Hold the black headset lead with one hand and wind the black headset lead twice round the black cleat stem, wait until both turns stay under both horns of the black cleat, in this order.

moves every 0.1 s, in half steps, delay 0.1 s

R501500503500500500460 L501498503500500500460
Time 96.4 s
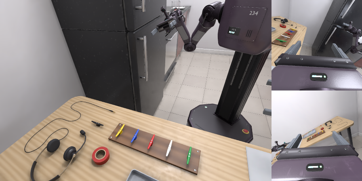C536 R529555465452507413422541547110e602608546 L597582341417507556551468580110e719562354

R501502494503500499460 L498500505498500499460
R499508482507498499460 L490502509493500495460
R498518464512496499500 L478506515490502489500
R496526448519496497460 L469510521487504485460
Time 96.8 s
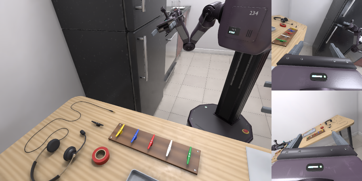C536 R529556462453511413421539548099e600607547 L595582342418511556550469581088e718561353

R494528443521496498460 L469512521484502486464
R496526450519496497467 L475510517486500487500
R498522455517496496500 L480508520486502487500
R498522455516496498500 L480508522486502487500
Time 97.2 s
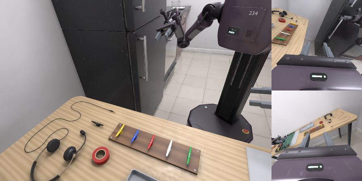C536 R527563449456526414421533551045e585599550 L587585347421527555549473583044e712555349

R495530441519496497500e432462481 L472512529483502484500
R492538424527494494500e409452462 L466516538478504480500
R489544416530494496500e405450439 L464518543476504476500
R488544414532494497500e412452422 L467518546476504476500
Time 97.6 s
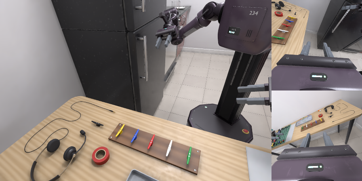C536 R525572432460543419419526553045e568590543 L580589354428546551547479586044e702562346

R489544415531492494500e417442420 L472518549476504476500
R490542417531492494500e426432420 L476516549476504476500
R490542417530492496500e437430414 L480516550477504477500
R489542416530492496500e450428406 L481516553477504479500e428496490
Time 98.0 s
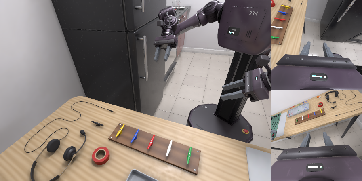C536 R521582413467563430417516554045e552576525 L574593365439567543547486587044e688565343

R489544416530492496500e461426400 L485516555475504478500e430478489
R487542416530494496500e472420394 L490514557476504476500e426468489
R484540421530494496500e485426389 L495514557477504477500e424470495
R485538426528494495500e502442381 L496514553479504478500e423468501
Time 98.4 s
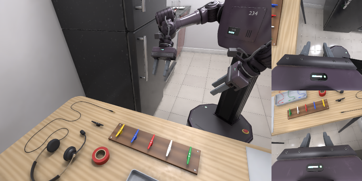C536 R517592395472579445415507553045e545559503 L571597376454583531548494588044e673559342

R489532434524494495500 L500510546480504480500e433470503
R494526445519494495500 L501506538482502486500e443468506
R496520459514496497500 L504506530488502488500e458476506
R499512471509496500500 L504504521492502492500e472486505
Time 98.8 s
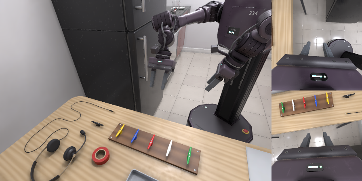C536 R514598384476587457414502551045e548553486 L571599384464591521549499587044e663554342

R502506486504498500500 L501500513
R504500495
R504498502500500500500 L501498503
hold
hold
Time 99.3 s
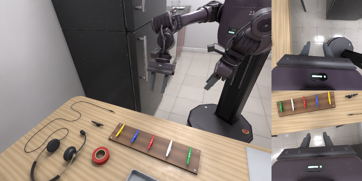C536 R514600381477589460413500550045e550550479 L571600386466592519550500587044e659552343

hold
L501498503
R505498504 L503496503
hold
L501498503
hold
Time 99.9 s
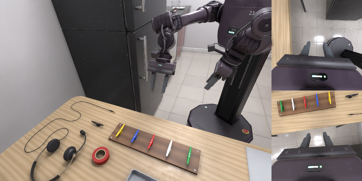C536 R514599381477589460413500550045e550550479 L571600386466592520550500587044e659552343

R501498503
hold
B503500500
B508500500
B513501500
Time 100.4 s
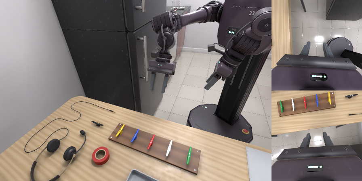C536 R513599381477589460413500550045e549550478 L571599385466592519550500587044e658552342

B517501499
B521501499
B525501500
B529502500
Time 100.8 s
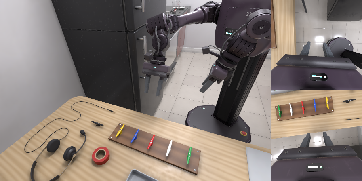C536 R507600376477589460413500550045e544550474 L564600381466592520550500587044e653552338

B533502499
B536502499
B538502499
B541502499
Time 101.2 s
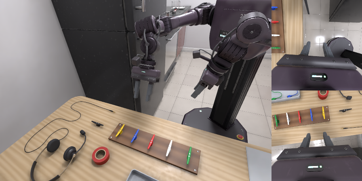C536 R494599368477589460413500550045e533550466 L551600372466592520550500587044e641552330

B544502499
B546502499
B547503499
B548503499
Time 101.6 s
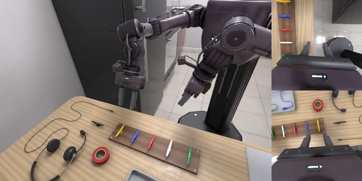C536 R478599357477589460414500550045e517550456 L535600361466592520550500586044e625552319

B549502499
B549502499
B548503499
B548503499
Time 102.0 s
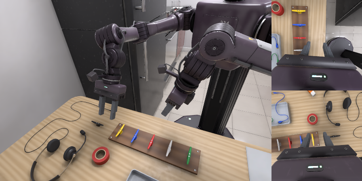C536 R457600344477589460414500551045e495550441 L515600348466592520551500586044e602552304

B547502499
B546502499
B544502499
B542502499
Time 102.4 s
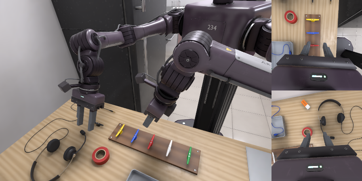C536 R442599334477589460414500551045e482550432 L500600338466592520551500586044e589552295

B539502499
B536502499
B533502500
B529502500
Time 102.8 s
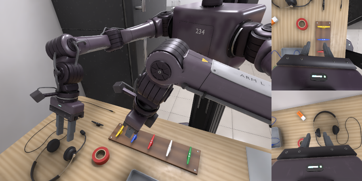C536 R428599324476589460414500551045e467550423 L485600328466592520551500586044e574552285

B525501499
B521501499
B518501500
B513501500
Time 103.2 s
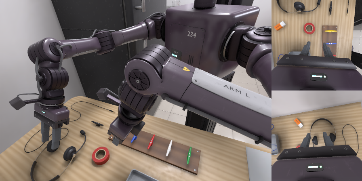C536 R419599319476589460414500551045e458550416 L476600322466592520551500586044e564552278

B508500500
B504500500
hold
hold
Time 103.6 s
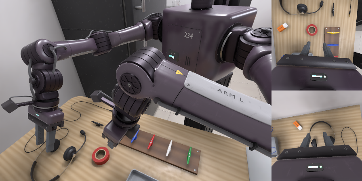C536 R417599317476589460414500551045e454550414 L474600321466592520551500586044e561552276

hold
hold
R490502518 L496502520e486490503
R479504539 L492504544e474482506
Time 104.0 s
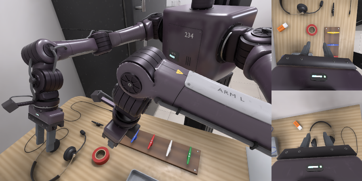C536 R416600318476589460414500551045e454551415 L474600322466592520551500586044e560551276

R462506564 L484504576e460472512
R451508581 L479508597501500503500e445462518
R448512589 L476512603
R449512587 L478512604
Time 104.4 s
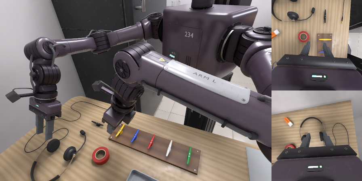C536 R407601332476589460414500551045e451552425 L470602338466592520551500586044e553545279

R447512586 L479512602
R447510586503500499500 L479510602501500503500
R449510587 L479510602
R449510585 L480510600501500503500e432476558
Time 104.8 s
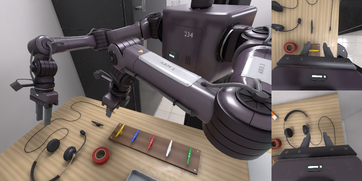C536 R395604351477589461414500551045e449554439 L465605361465591521551500586044e536546288

R452510579 L480508596e438474561
R457508573 L482506586e447494560
R469506554 L488506564e464502545
R481502535e500500506 L494504541
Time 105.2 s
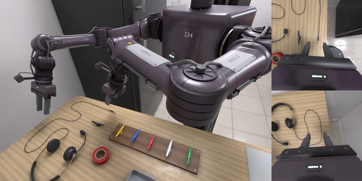C536 R384607369477589461414500551045e449554450 L460607382465591521551500586044e521543304

R493500517 L499500519501500503500
hold
hold
hold
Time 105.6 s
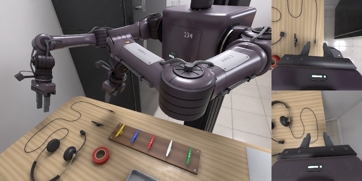C536 R382607371477589461414500551045e449555451 L459607385464591521551500586044e519544306

hold
hold
R503498499 L503500499
R503498497 L503500497
hold
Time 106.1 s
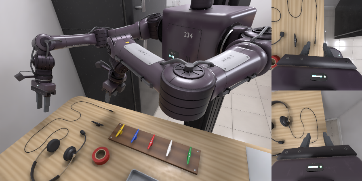C536 R382607371477589461414500551045e449555451 L459607385464591521551500586044e519544306

hold
hold
R496514494500500500472 L498516499500500500476
R490532487 L492536499
R490548483500498500500 L488550497
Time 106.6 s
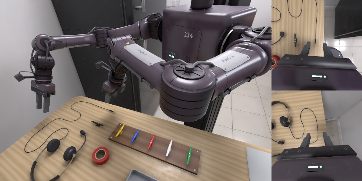C536 R381610370477589461414500551045e449555448 L459610385464591521551500586044e519546306

R489556485 L488556497
R493558491 L494556498
R497550492 L498550499502498501500
R502536496 L500536500
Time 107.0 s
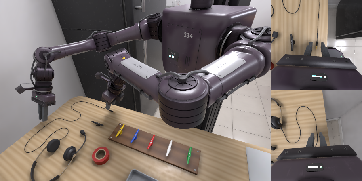C536 R379621367478589461414500550017e449558445 L456621384464591521551500586022e519551307

R503524499 L501524498
R504518502 L503518499
R504516500 L504516500
R504510500 L503510499
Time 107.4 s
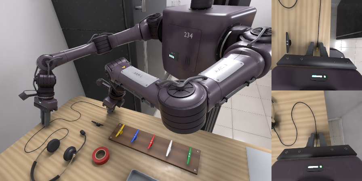C536 R378628367477589461414500551017e450561443 L456628384464591521550500586021e520554307

R503508499500498500500
hold
hold
R503504499
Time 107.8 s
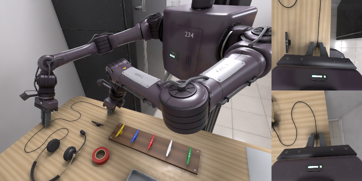C536 R378628367477589460413500550017e450561443 L456628384463590522550500586021e520555307

R503500499503500499497
R503500499501500498496
R503500499500500500500
hold
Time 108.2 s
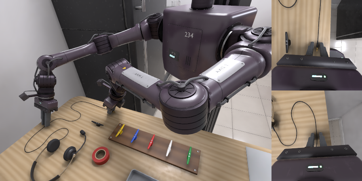C536 R378628367477589461413500550013e450561443 L456628384463590522550500586021e520555307

hold
R504500500500500500497
hold
R502500501500500500497
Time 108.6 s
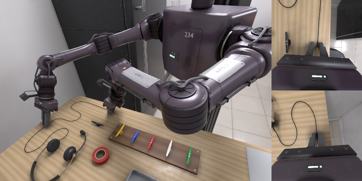C536 R379628367477589461413500550009e450561443 L456628384463590522550500586021e520555307

hold
L503508499
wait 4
L503504499
L503502499498500499479
